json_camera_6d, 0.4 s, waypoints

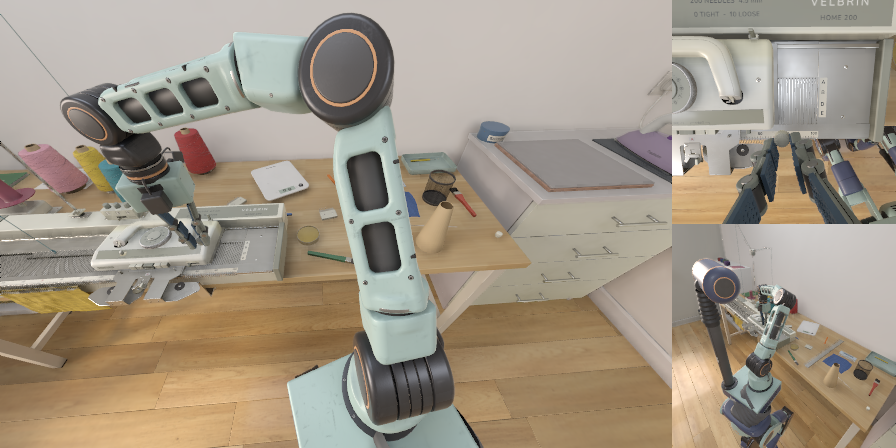R -326 34 526, 0 68 73, 95 -24 22, 17. Base. Camera 525, 0 -69 -72
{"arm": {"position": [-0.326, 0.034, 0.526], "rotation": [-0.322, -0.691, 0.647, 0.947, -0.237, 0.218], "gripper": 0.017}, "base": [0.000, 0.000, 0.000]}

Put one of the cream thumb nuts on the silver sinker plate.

{"arm": {"position": [-0.406, 0.066, 0.524], "rotation": [-0.323, -0.693, 0.645, 0.947, -0.238, 0.218], "gripper": 0.009}, "base": [0.000, 0.000, 0.000]}
